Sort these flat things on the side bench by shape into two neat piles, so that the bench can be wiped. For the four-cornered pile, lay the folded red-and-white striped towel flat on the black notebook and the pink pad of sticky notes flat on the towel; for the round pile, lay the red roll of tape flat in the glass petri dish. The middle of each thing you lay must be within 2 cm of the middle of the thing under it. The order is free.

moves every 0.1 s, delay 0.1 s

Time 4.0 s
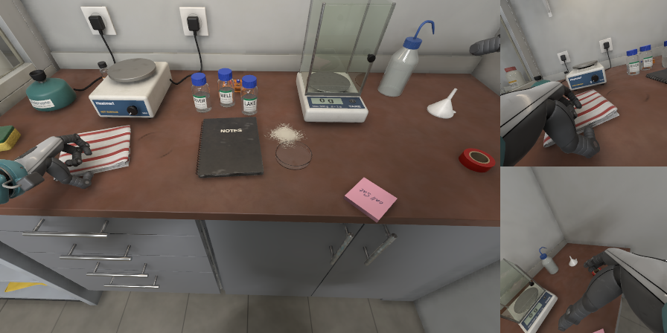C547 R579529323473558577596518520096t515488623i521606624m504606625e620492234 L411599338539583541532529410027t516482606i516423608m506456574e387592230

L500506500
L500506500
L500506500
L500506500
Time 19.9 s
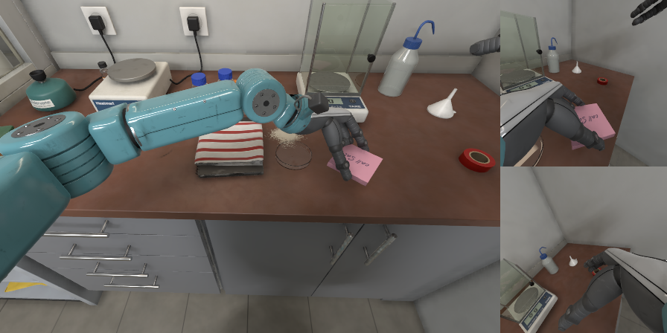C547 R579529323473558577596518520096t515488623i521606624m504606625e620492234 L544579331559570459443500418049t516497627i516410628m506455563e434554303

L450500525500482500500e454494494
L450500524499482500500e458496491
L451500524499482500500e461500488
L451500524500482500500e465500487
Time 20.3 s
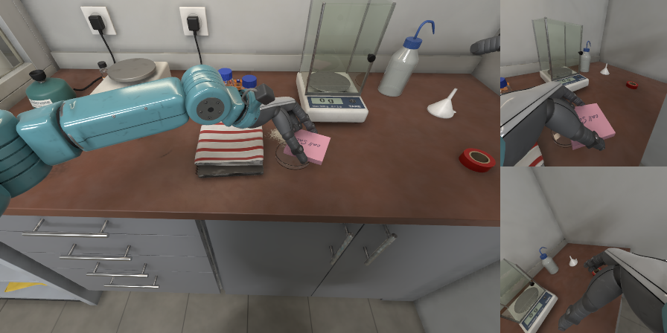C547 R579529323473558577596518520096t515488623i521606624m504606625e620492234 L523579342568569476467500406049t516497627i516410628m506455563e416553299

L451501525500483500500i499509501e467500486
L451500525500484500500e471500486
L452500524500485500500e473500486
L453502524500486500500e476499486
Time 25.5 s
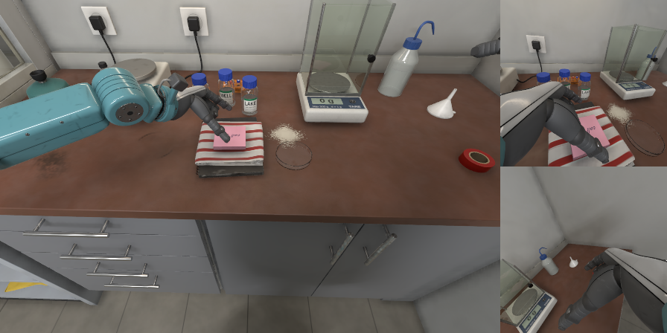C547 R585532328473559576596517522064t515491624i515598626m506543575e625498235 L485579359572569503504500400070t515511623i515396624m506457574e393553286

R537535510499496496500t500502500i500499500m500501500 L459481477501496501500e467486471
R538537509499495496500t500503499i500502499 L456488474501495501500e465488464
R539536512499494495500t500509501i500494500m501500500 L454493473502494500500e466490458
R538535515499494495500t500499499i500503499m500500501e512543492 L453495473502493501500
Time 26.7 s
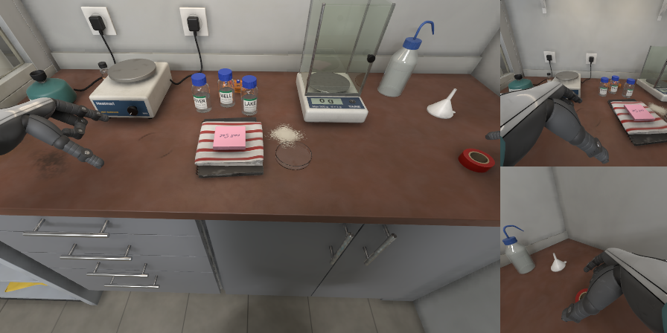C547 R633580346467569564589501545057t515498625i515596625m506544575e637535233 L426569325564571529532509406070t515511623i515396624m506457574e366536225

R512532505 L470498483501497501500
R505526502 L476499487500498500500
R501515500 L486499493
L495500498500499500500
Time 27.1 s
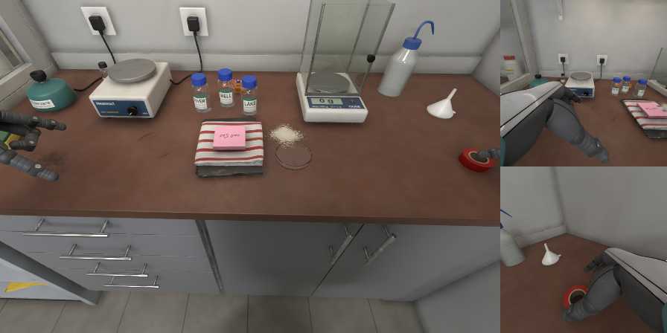C547 R636591348467570564589501545057t515498625i515596625m506544575e637542235 L416568319563571532536510407070t515511623i515396624m506457574e368532213

L500500500
hold
R500500500
R498506501
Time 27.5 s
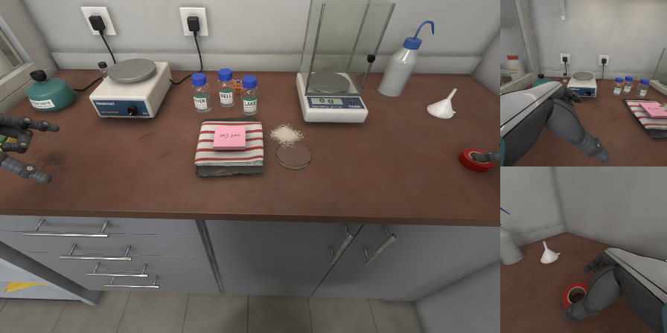C547 R636591348467570564589501545057t515498625i515596625m506544575e637542235 L416568319563571532536510407070t515511623i515396624m506457574e368532213

R496512502
R497515502
R498514501
R499512500
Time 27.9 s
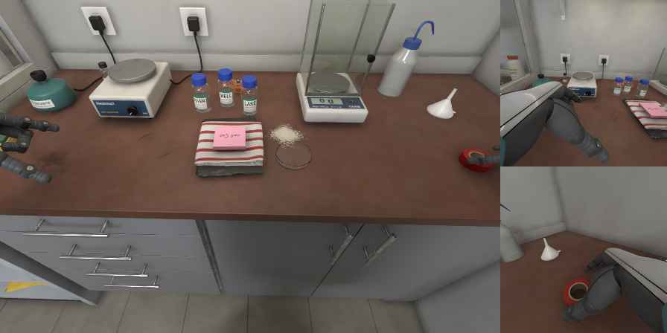C547 R635596348467570564589501545057t515498625i515596625m506544575e637547236 L416568319563571532536510407070t515511623i515396624m506457574e368532213

R500509500
R500505500
hold
hold
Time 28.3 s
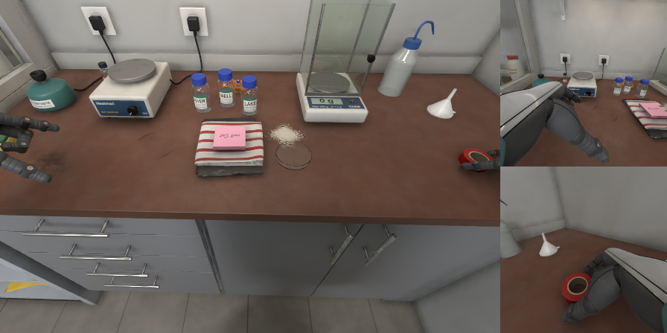C547 R635599348467570564589500545057t515498625i515596625m506544575e637549236 L416568319563571532536510407070t515511623i515396624m506457574e368532213

Rt500502500i500497500
R500500500t500507500i500491500
Rt500511500i500488500
Rt500511500i500488500
Rt500510500i500488500
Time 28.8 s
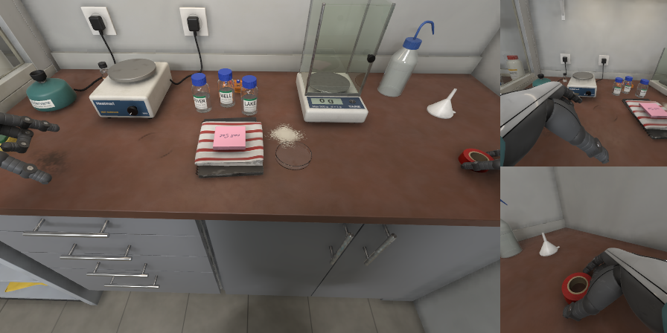C547 R635599348467570564589501545044t515506625i515586625m506544575e637548236 L416568319563571532536510407070t515511623i515396624m506457574e368532213

Rt500510500i500495500
Rt500501500m500500499
Rt501507499i501491499m500500497
Rt501513499i502484498
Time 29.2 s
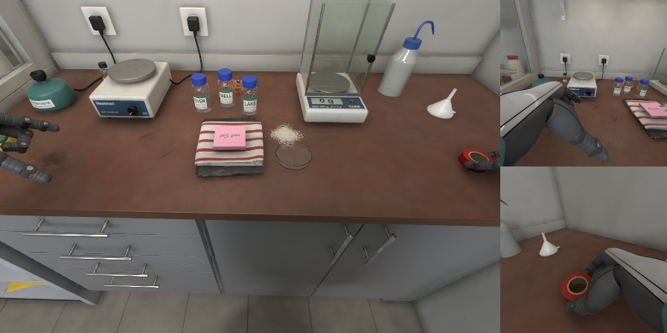C547 R635599348467570564589501545038t515509625i515581625m506544574e637548236 L416568319563571532536510407070t515511623i515396624m506457574e368532213

Rt501516499i502483498m500500497
Rt500519498i501482498m500500497
Rt501519498m500500497
Rm500500497
Rm500500497
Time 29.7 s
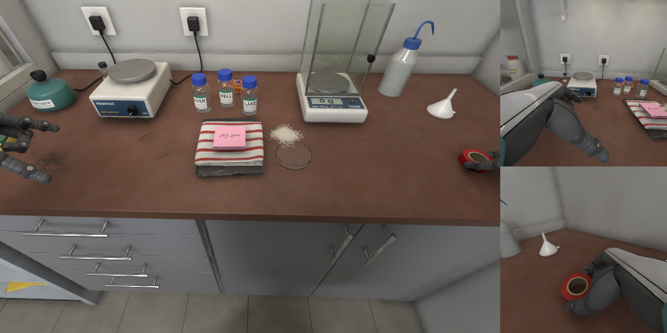C547 R635599348467570564589501545037t515510624i515580625m506544569e637548236 L416568319563571532536510407070t515511623i515396624m506457574e368532213

hold
R500498500i502482497m501500497
R500490500
R499479500m500500497
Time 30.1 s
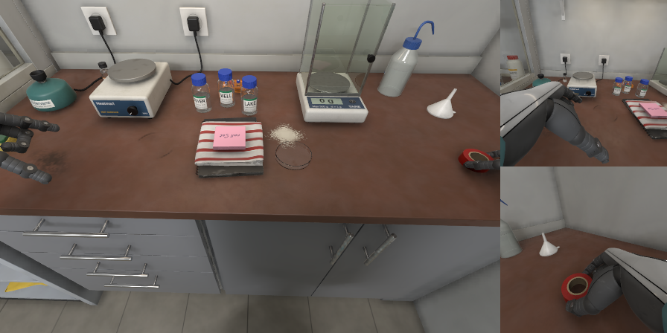C547 R635597348467570564589501545037t515510624i515580625m507544566e637547236 L416568319563571532536510407070t515511623i515396624m506457574e368532213

R495466500500499499500
R489460501500498499500
R474466502500495500500m500501499
R459478502500492500500
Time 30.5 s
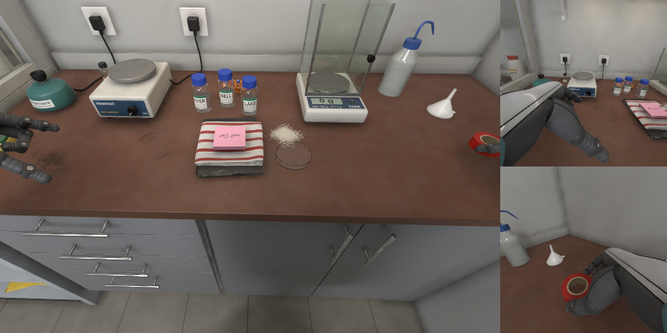C547 R629583348466570563588500548037t515510625i515580625m506544564e637541235 L416568319563571532536510407070t515511623i515396624m506457574e368532213

R450489503500489500500
R448496504500488500500
R447499504500487501500
R446500504500486501500
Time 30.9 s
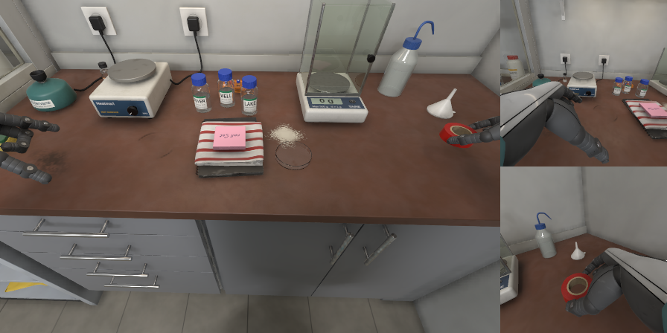C547 R607580349456570556579500562037t515510625i515580625m506545563e636550239 L416568319563571532536510407070t515511623i515396624m506457574e368532213

R446500504500486500500
R447500504500486500500
R447500504500485500500
R447500504500485500500
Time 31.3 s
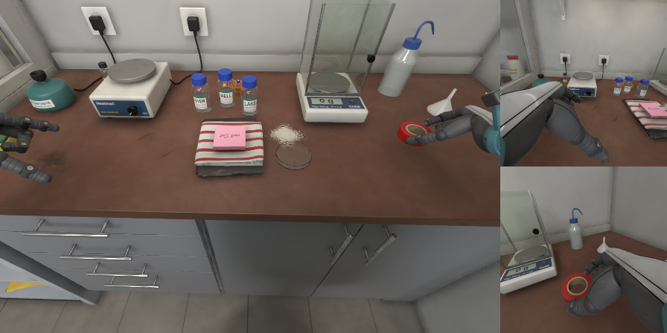C547 R581580350444570544562500579037t515510625i515580625m506545563e632562248 L416568319563571532536510407070t515511623i515396624m506457574e368532213

R447500504500485501500
R447500504500485501500
R446500504501486500500
R446500504501487500500
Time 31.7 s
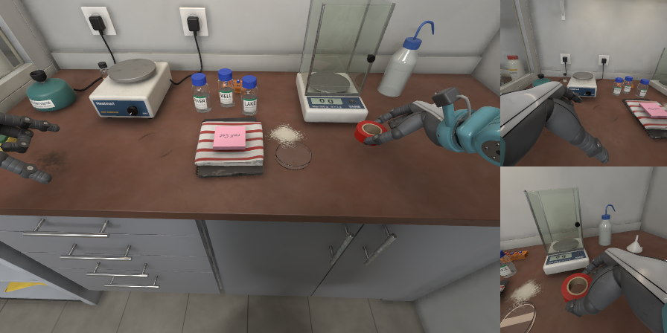C547 R561580351437570533546500589037t515510625i515580625m506545563e624570259 L416568319563571532536510407070t515511623i515396624m506457574e368532213

R447500504500488500500
R447500504500489500500
R449504503500490500500
R453509502500492501500
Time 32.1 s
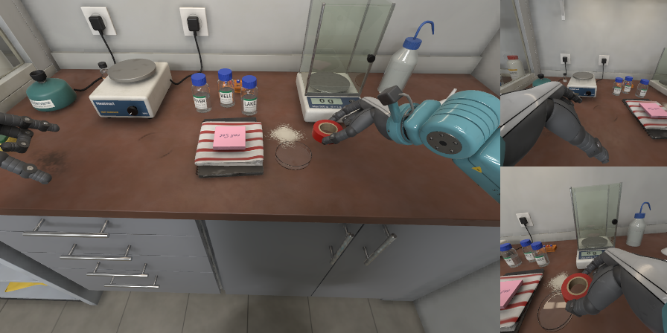C547 R538581351432570522531500595037t515510625i515580625m506545563e613576271 L416568319563571532536510407070t515511623i515396624m506457574e368532213

R466519502500496501500
R479526501
R491526500
R498520500
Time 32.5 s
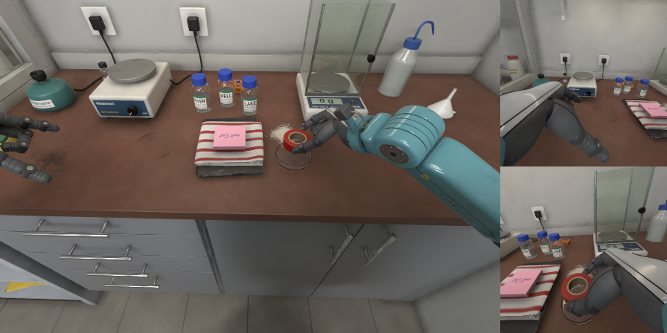C547 R527590352431570519527500596037t515510625i515580625m506545563e606582273 L416568319563571532536510407070t515511623i515396624m506457574e368532213

R500511500
R501504500
hold
hold
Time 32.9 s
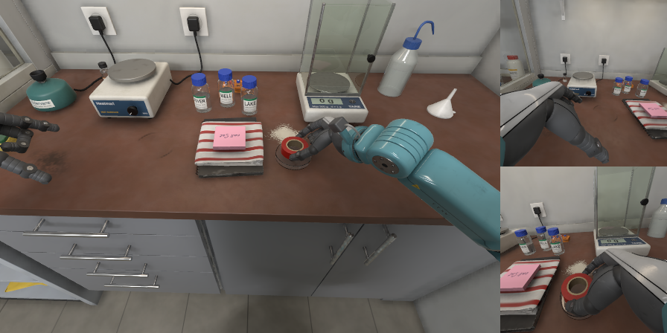C547 R527593352431570520527500596037t515510625i515580625m506545563e606583272 L416568319563571532536510407070t515511623i515396624m506457574e368532213

R500500500
R500502501
R500504502
R501505503
R501506502
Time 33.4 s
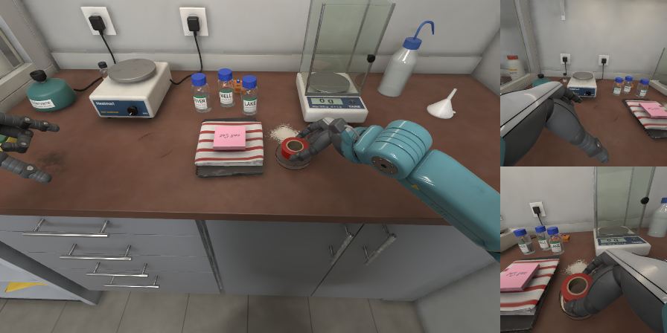C547 R528594352431570520527500596037t515510625i515580625m506545563e606583272 L416568319563571532536510407070t515511623i515396624m506457574e368532213

R500506501
R500506500
R500505500
R500505500
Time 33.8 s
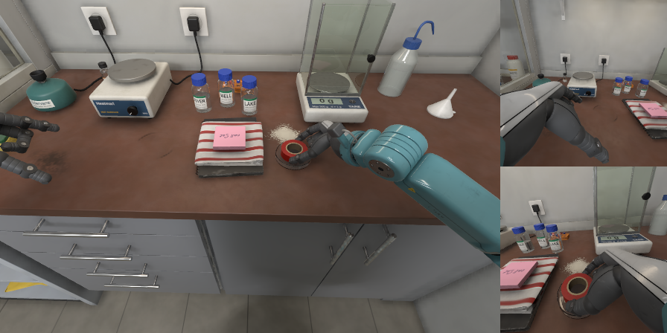C547 R528597353431570520527500596037t515510625i515580625m506545563e606584271 L416568319563571532536510407070t515511623i515396624m506457574e368532213

R500506500
R500506500
R500500500
Rt498518498
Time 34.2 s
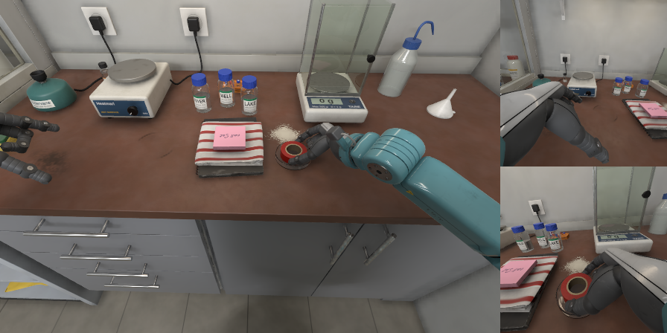C547 R528598353431570520527500596037t516510625i516579625m506545563e606584271 L416568319563571532536510407070t515511623i515396624m506457574e368532213

hold
hold
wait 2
R501499500t500515499i501485498
Rt500506500i500494500
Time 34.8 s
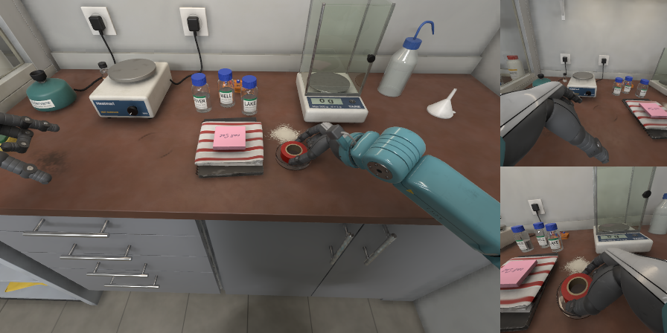C547 R528597353431570519527500596037t515510625i515579625m506545563e606584271 L416568319563571532536510407070t515511623i515396624m506457574e368532213

R500498500t501500500i500501500
Rt500499500i500501500
R500498500t500498500i500501500
R500498500t500498500i500502500
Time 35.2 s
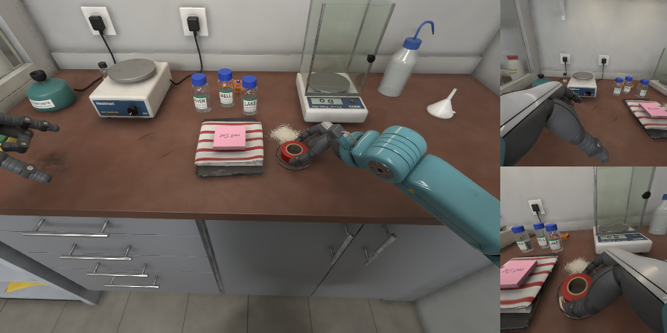C547 R528597353431570520527500596040t515508625i515581625m506545563e606584271 L416568319563571532536510407070t515511623i515396624m506457574e368532213

R500495500t500496500i500505500m500500501
R500492500i500506500m500499505
R500486500t500498500m500498507
R500482500t500501500m500498508
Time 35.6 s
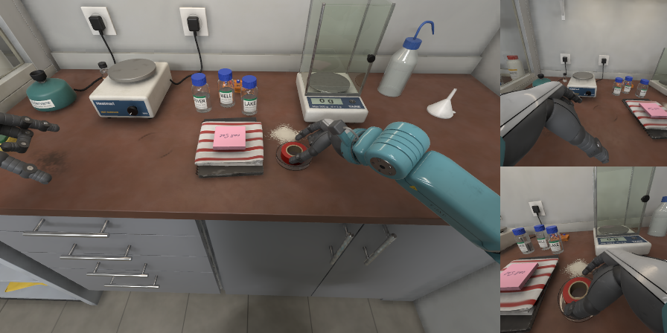C547 R528592353431570520527500596046t515504625i515587625m506543569e606583273 L416568319563571532536510407070t515511623i515396624m506457574e368532213

R500487500m500500506
hold
Rm500501502
hold
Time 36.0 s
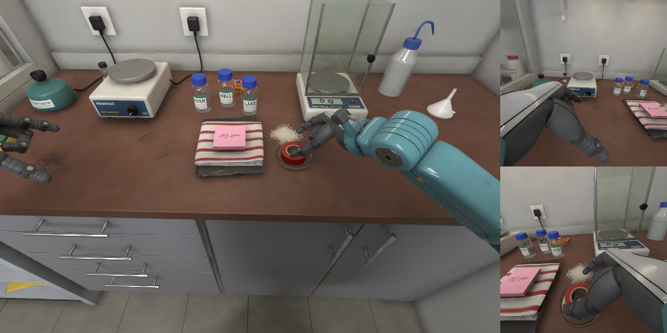C547 R528590353431570520527500596045t515506625i515588625m506544573e606581274 L416568319563571532536510407070t515511623i515396624m506457574e368532213

R500498500m500500501
R501487499
R503474497
R511466491
R520464482
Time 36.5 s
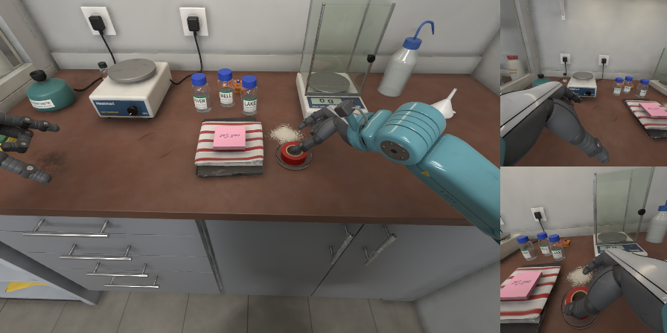C547 R529583352431569520527500596045t515506625i515588625m506544574e609577275 L416568319563571532536510407070t515511623i515396624m506457574e368532213

R529468475
R533474471
R531481472
R528484475
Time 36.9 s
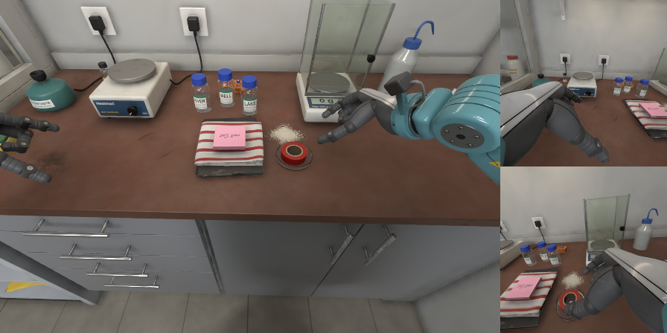C547 R543569340431570520528500596045t515506625i515588625m506544574e621569266 L416568319563571532536510407070t515511623i515396624m506457574e368532213

R523487480
R518490485
R510495492
hold
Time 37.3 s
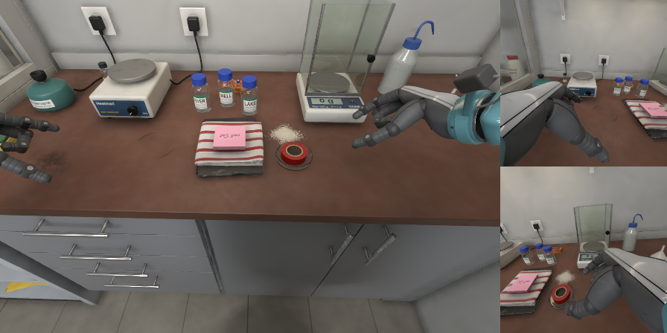C547 R550565333431570520527500596045t515506625i515588625m506544574e628562257 L416568319563571532536510407070t515511623i515396624m506457574e368532213

hold
hold
R500500500
hold
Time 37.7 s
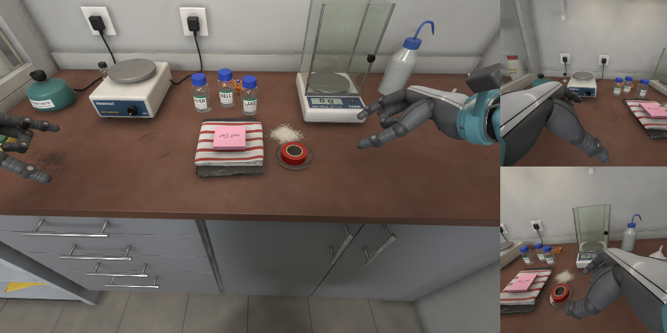C547 R550565333431570520527500596045t515506625i515588625m506544574e628562257 L416568319563571532536510407070t515511623i515396624m506457574e368532213

hold
hold
hold
hold
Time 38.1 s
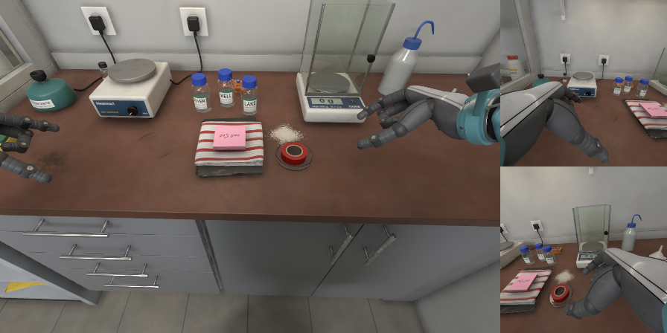C547 R550565333431570520527500596045t515506625i515588625m506544574e628562257 L416568319563571532536510407070t515511623i515396624m506457574e368532213

done
